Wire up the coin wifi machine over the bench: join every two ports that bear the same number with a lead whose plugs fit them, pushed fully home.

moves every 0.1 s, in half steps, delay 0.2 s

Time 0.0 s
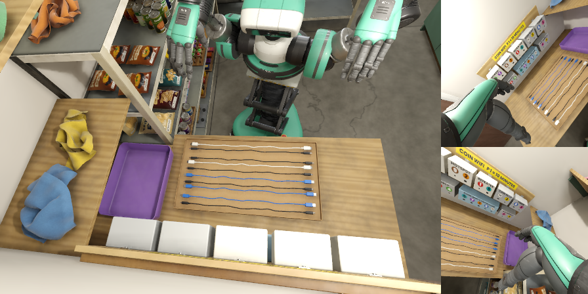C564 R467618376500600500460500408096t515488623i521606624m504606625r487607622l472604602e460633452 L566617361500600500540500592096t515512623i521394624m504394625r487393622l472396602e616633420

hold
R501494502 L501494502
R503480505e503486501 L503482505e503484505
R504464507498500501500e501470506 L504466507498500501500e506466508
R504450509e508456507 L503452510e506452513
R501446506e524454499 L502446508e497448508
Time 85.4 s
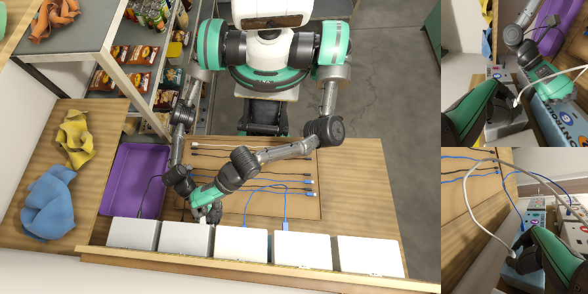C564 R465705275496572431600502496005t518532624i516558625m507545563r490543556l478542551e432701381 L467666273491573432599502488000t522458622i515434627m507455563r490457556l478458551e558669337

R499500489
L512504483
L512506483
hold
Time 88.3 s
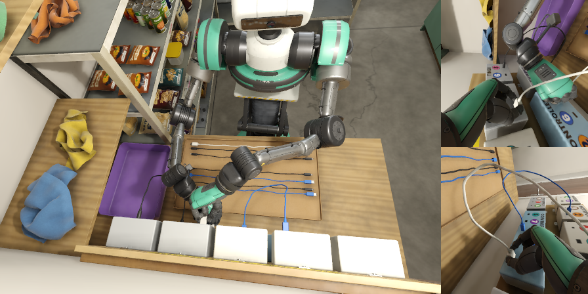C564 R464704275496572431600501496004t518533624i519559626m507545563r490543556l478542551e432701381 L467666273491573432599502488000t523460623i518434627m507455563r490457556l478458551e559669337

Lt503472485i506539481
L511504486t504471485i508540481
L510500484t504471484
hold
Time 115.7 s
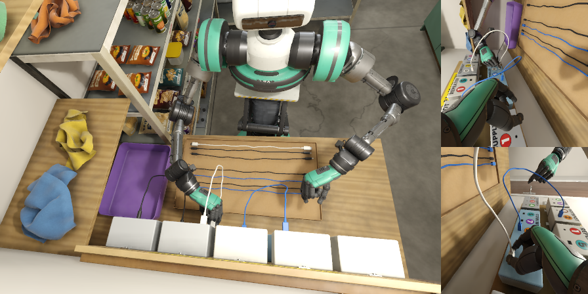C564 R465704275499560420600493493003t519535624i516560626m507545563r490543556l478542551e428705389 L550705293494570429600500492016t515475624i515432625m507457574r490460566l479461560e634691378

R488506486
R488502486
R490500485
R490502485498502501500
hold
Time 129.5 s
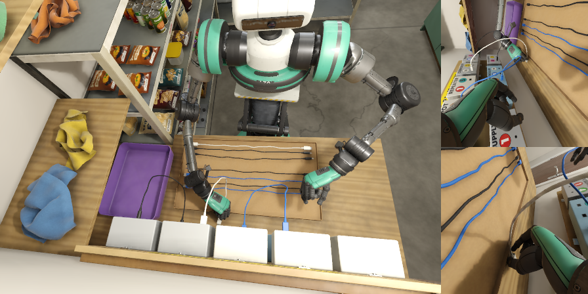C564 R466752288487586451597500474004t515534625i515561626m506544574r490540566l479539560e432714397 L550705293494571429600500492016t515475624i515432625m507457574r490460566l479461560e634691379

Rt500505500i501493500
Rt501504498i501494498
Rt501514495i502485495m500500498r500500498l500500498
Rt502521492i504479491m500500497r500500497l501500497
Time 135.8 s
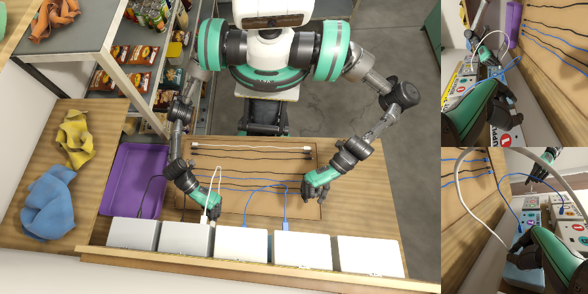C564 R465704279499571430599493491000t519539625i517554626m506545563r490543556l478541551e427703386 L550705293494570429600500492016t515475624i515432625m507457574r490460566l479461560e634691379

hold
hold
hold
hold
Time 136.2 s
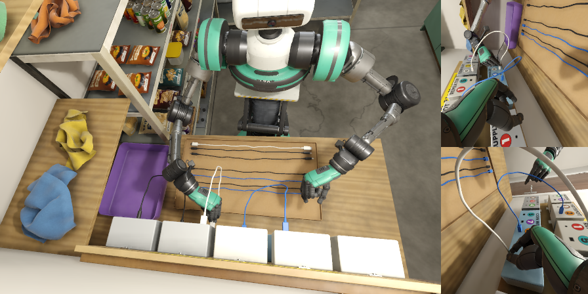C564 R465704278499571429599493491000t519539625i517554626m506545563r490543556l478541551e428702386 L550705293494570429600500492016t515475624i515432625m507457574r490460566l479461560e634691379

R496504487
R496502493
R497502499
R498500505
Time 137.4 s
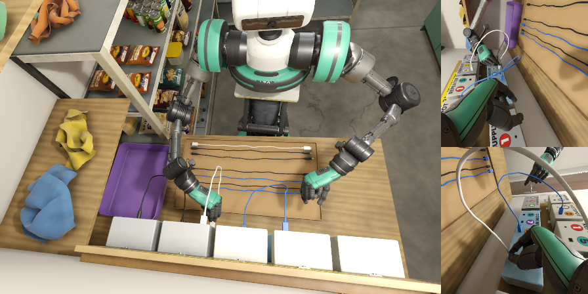C564 R465704279498570429599493490000t514541625i517554626m506544566r490542559l478540553e427703387 L550705293494571429600500492016t515475624i515432625m507457574r490460566l479461560e634691378

Rm500500501
R500500500t501504498i500494498m500500502r500500501l500500501
R499500498t501494500i499504500m500500504r500500502l500500502
Rt501486500i499513499m500500505l500500503
R499498498t501485500i499515499m500500504r500500502l500500502
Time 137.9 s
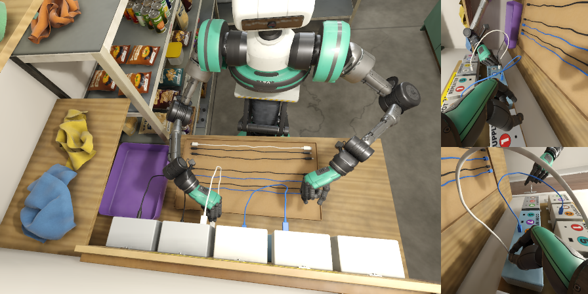C564 R465704279498570429599493490000t514541624i516554626m506544569r490541561l478540555e427703387 L550705293494571429600500492016t515475624i515432625m507457574r490460566l479461560e634691378

Rt500488500r500500502l500500502
R501498502t500495500i499505500
Rr500500502
R499498503l501499501
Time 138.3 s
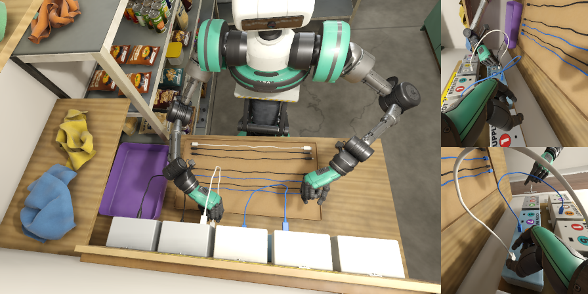C564 R465704278498570429599493490014t515527624i515567625m507544574r490541563l478540558e427703387 L550705292494571429600500492016t515475624i515432625m507457574r490460566l479461560e634691378

R499498503r500499501
R499500503r500499501
R499498503
R499494503
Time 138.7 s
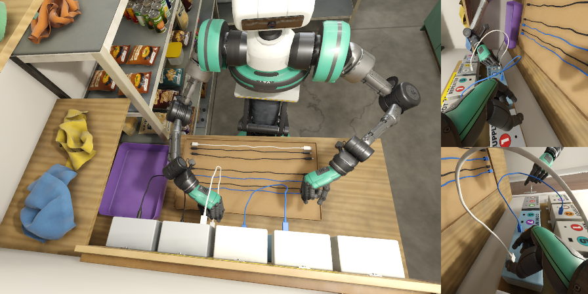C564 R465704279498570429599493490016t515525624i515569625m507544574r490541565l479539559e427703388 L550705293494571429600500492016t515475624i515432625m507457574r490460566l479461560e634691378

R501490502
R501490502
R495494512497502495500 L498502501500496500500
R487496522495506489500 L496504502500492500500
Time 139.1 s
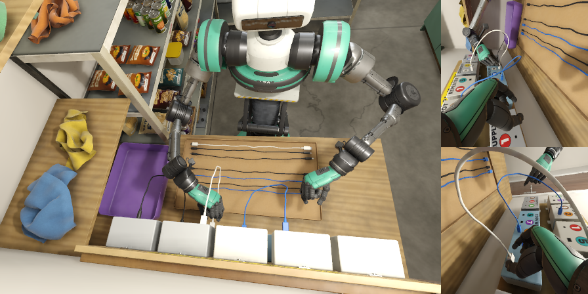C564 R465703279498570429599493490016t515525624i515569625m507544574r490540566l479539559e426703388 L550705293494571429600500492016t515475624i515432625m507457574r490460566l479461560e634691378

R488500526493512481500 L493508504500488500500
R495500521489516474500 L490514507498482501500
R503502514488518470500 L490518507498478501500
R507502510487520469500 L492518506497476499500
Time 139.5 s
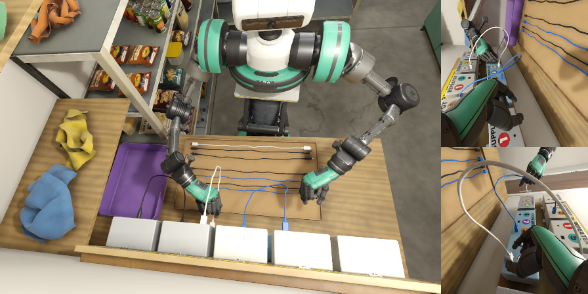C564 R463702283500568427598485486016t515525624i515569625m507544574r490540566l479539559e425706393 L550706293498571429600500497016t515475624i515432625m507457574r490460566l479461560e634692378

R508504507489520470500 L492518506497474499500
R504506509490522471500 L488520508498474501500
R497506513490526476500 L489524510498470501500
R489506519495530480500 L491530513497466499500
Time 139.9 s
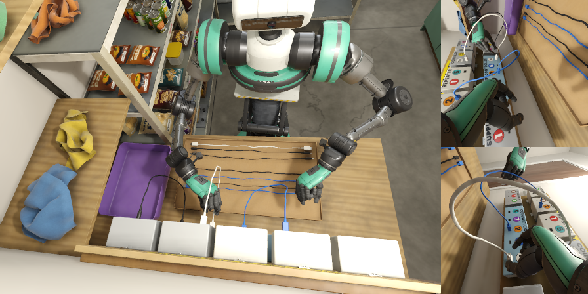C564 R464702285504561421589462475016t515525624i515569625m507544574r490540566l479539559e428714402 L548710294510569429599500514016t515475624i515432625m507457574r490460566l479461560e631697379

R479504526501532488500e531532540 L494530514499464498500
R467506532508532498500e533528535 L495530516500462500500
R460510536514532506500 L499530516500466500500
R457510535518530513500t500502500i500498500 L502528517500470500500t500498500i500502500
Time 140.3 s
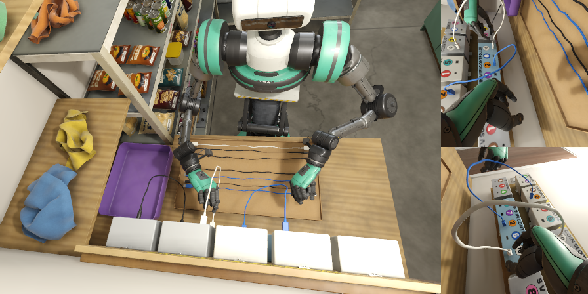C564 R461703289496558419576449459016t515525624i515569625m507544574r490540566l479539559e433721412 L547716297527569433593500537016t515475624i515432625m507457574r490460566l479461560e623707380

R458514537521530516500t500505500i500495500 L502526517500472500500t500494500i500505500
R456518537522528518500t500505500 L504524516500472500500
R459526538521528516500t500505500i501495500 L506526517502472499500t500495500i500505500
R462534541521530514500t500500499i500499500 L507528519502472499500t500498499i500503499
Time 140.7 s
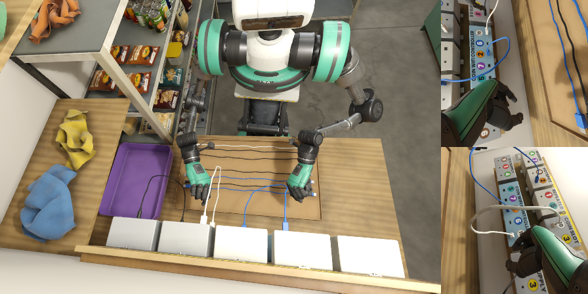C564 R452706297474566430567460438014t515527624i515567625m507544574r490540566l479539559e437724416 L547722301541569441582501558013t515473624i515433625m507457574r490460566l479461560e616715383

R470544544517534512500t500505498i501494498r500500499 L510532520502470499500t500493498i501508498m500500499r500500498l500500499
R475552544512534507500t500502500i500498500r499500500 L511534522500468500500t500499500i500501500m499500500r500500499l500501500
R479558544511536504500t500505499i501494498e549520540 L512534523500466500500t500494499i501506499m500500499r500500499l500500499
R481562543508538503500t501510497i502490497m500500497r500500497l500500498e557520539 L513534522500464500500t501489497i502511497m500500497r500500497l501500497
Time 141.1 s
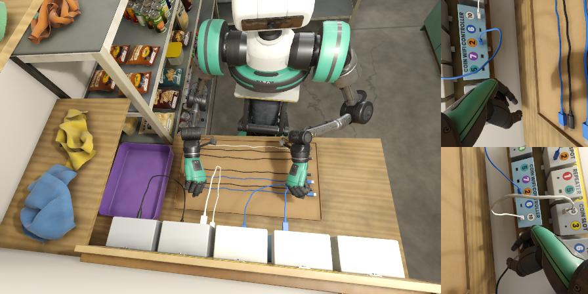C564 R443713306454572448554477419007t515531624i516562625m507544574r490540566l479539559e440726421 L549728305553570451568500574004t515467624i516439625m507457574r490460566l479461559e610720386

R484562539508538503500t500498501i500501501m500500501r500500501l500500501e551516535 L512534521501466502500t500501500i500499500m500500501r500500501l501500500
R485562537509538505500t500498501i499503501m500500501r500500501l500500501e525506528 L513532518501466502500t500505502i499494502l500500501
R483556533511536504500t500504499i500497499m500500499r500501499l500500499e517502516 L511528517502466499500r500500502l500500502
R479554530512536505500t499498501i499503501m500500501r500500501l501500500e512502505 L511528517502466499500r500500501
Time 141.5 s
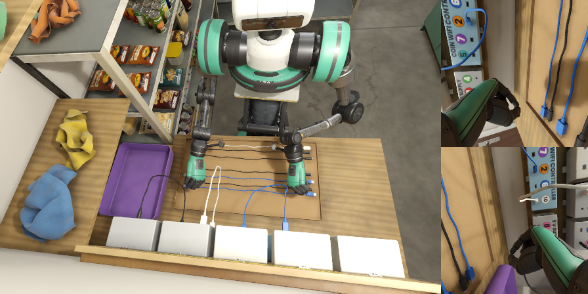C564 R438727316441574467531483406000t516538622i517554623m507544572r490540564l479539558e450730429 L552736310563570466547501588000t516460622i517447623m506457572r490460564l479461557e603724390

R478550527514536506500m500500501r500500501e502502495 L510528515500468500500t500501500
R477548525515534508500l500500501e503502487 L511530513500470500500
R478544520514528506500e509502487 L509532509501474502500
R485540514512520505500e502500490 L506532508501480502500
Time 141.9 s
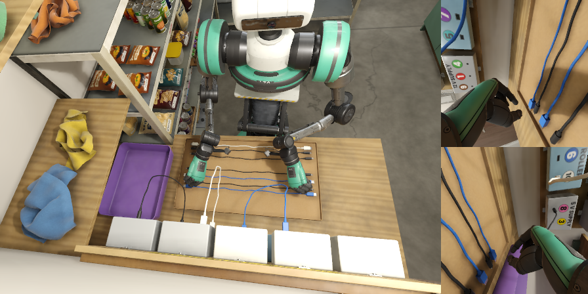C564 R433738323433573490506492400002t515535624i516559625m507544574r490540566l479539559e452730431 L555742314569570483524500597004t515467625i516440626m506457574r490460566l479461559e596727391

R493526508506512504500e495498494 L503522505502488499500
R497510504
L500500500500500500500
hold
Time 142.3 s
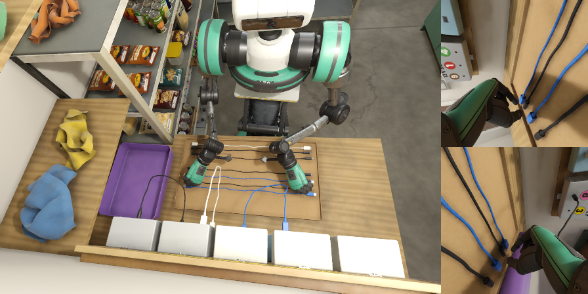C564 R430746327429571507490500401005t515533625i515561626m507544575r490540566l478539560e453730429 L557748317570571494509500600004t515467624i516440626m506457574r490460566l479461559e592728393

hold
R515504499502496499500 L490502498500502500500
R528510497502492499500 L479508497
R528514497 L479512497500502500500
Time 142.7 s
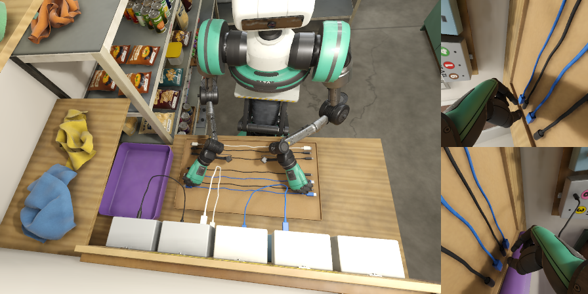C564 R430747327430571507489500401005t515533625i515561626m507544575r490540566l478539560e452730429 L557748317570571494509500600004t515467624i516440626m506457574r490460566l479461559e592728393

R520516499500496500500 L484516499
R509516500 L493516499
R503516501 L498516501
R500514500 L500516500
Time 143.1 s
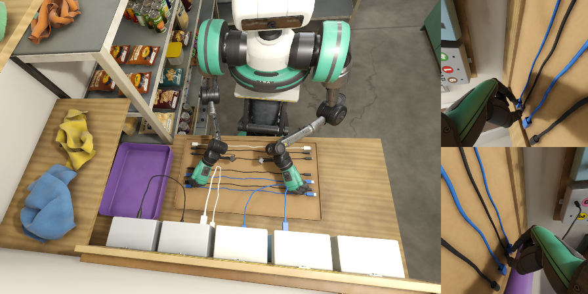C564 R435749327429571505494501400005t515533625i515561626m507544575r490540566l478539560e454731430 L553750316571571493510499599004t515467624i516439626m506457574r490460566l479461559e590729392

R500512500 L500512500
R501508497 L499506498
R500502496t501498500i500502500 L500502496t500503500i500497500
R499498494t500495500i499505500 L499500494t500506500i499493500
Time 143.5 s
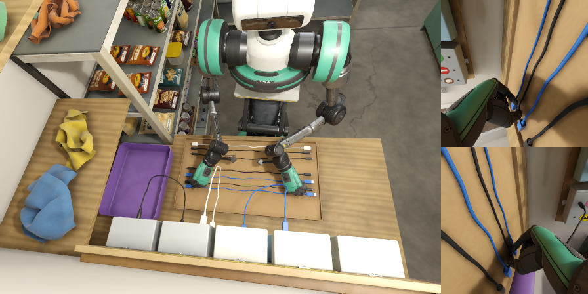C564 R435752327429571505494501400005t515533625i515561626m507544575r490540566l478539560e454731430 L552754316570571493510500599004t515467624i516440626m506457574r490460566l479461559e589729393

R499498494 L499500494i499493500
R501500493 L499500494i499493500
R501500493i500502500 L499498494
L500498496
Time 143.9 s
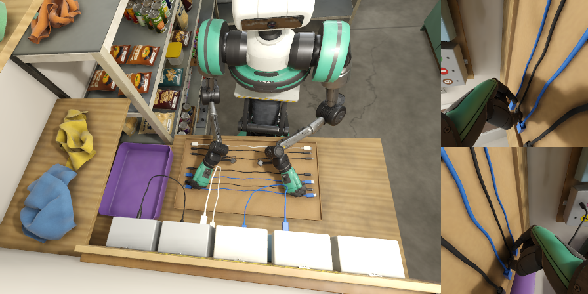C564 R435753326429571505494501400010t515529625i515564626m507544575r490540566l478539560e454731429 L552754315570571493510500599011t515472624i515435625m506457575r490460566l479461559e589729392

Rt500502500i500498500 Lt500497500i500502500
R501498506t501507499i501493499m500500498r500500499l501500499 L501500506i500505500
R501498511t500502500i500497500m499500500r500500499l501500500 L501498511i500505500
Rr501500500 L500498509t500498499i500503499
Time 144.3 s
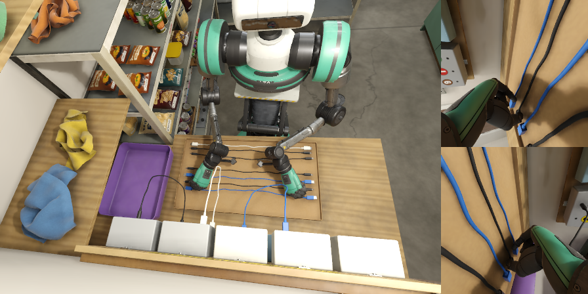C564 R435753325429571505494501400012t515528625i515565626m507544575r490540566l478539560e454731428 L552754314570571493510500599013t515472624i515431625m506457575r490460566l479461559e589729392

Rm500500501r500500501 Lt500493498i501506498m500500498r500500498l500500499
R498500501i500501500 L501500502t500499500i500502500m500499500r499500500l501500500
Lt500496499i500505499m500500499r500500499l500500499
Lt501494498i501507498m500500497r500500497l500500497
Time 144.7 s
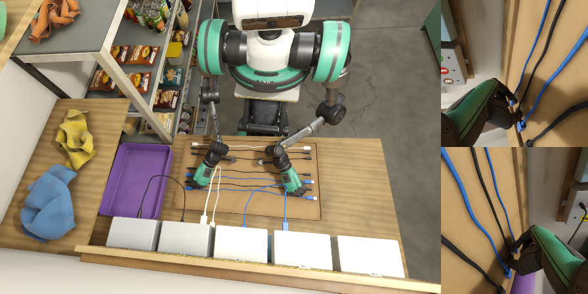C564 R435752326429571505494500400007t515531624i515562626m506544575r491540566l479539560e454731430 L552754315570571493511500599006t515468624i515437625m506457574r490460566l479461559e589729392

Lt500503501i500498501m500500501r500500501l500500501
L502500499
R491500500 L508500498t499506502m500500502r500500502l500500502
R482500500 L514500497m500500501
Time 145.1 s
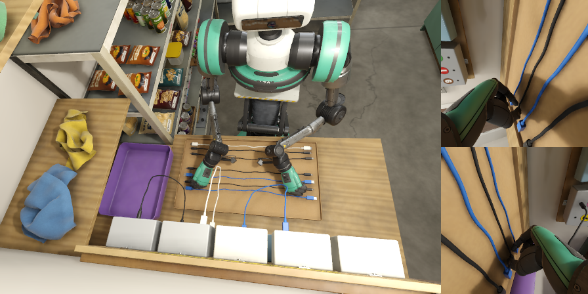C564 R435753326429571505494501400008t515530625i516563625m506544575r490540566l479539560e454731430 L552754316570571493510500599000t516463622i516443624m506457572r490460564l479461557e589729393

R476500501 L519500497
R479498502 L519500497
R485498501 L513498498
R491500500 L506498499
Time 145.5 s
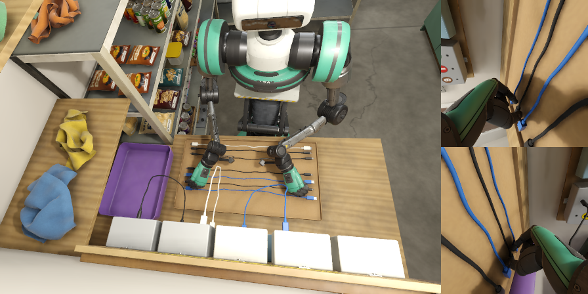C564 R432753326429571505494501400008t515530625i516562625m506544575r490540566l479539560e453730430 L555754315570571493510499599007t515469624i516437626m506457574r490460566l478461560e591729393

R495500498 L503500496
R498502496t500503500i500497500 Lt500497500i500504500
Rt500506500i500495500 L500502496t500494500i500506500
R500502500 L499502498i500506500
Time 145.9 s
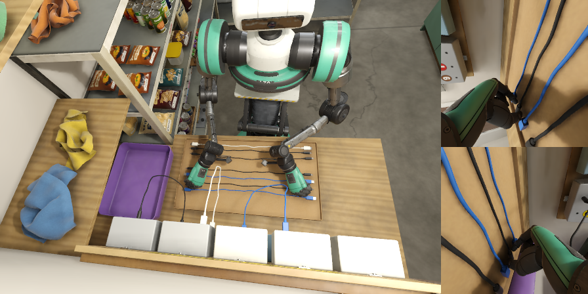C564 R429753326429571505494500400008t515530625i516562625m506544575r490540566l479539560e452730430 L557754315570571493511500599007t515469624i516437626m506457574r490460566l478461560e592728393

R500502500t500505500i500495500 L500502500t500495500i501506500
R500504500t500501500i500499500 Lt500499499i500503499
Rt501505498i501495498m500500499r500500499l500500499 L500504500t501495498i502508497m500500499l501500499
Rt502510496i502491496m500500497r500500497l500500497 L500504500t501490497i502512496m500500497r500500497l501500497
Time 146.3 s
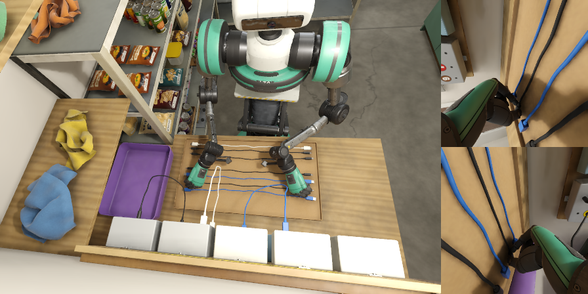C564 R429753326429571505494500400002t515535625i516558626m506544575r490540566l479539560e452730430 L557754314570571493510500599001t515465625i516441626m506457574r490460566l478461560e592728393

Rt502511496i502490496 Lt501490497i502512496
Rm500500497r500500497 Lm500500497r500500497
R501500502t501508498i501491497m500500497r500500497l501501497 L501502502m500500497r500500497l501500498
R500490500t501506498i501492498m500500497r500500497 L501490502t502493498i502509497m500500497l501499498
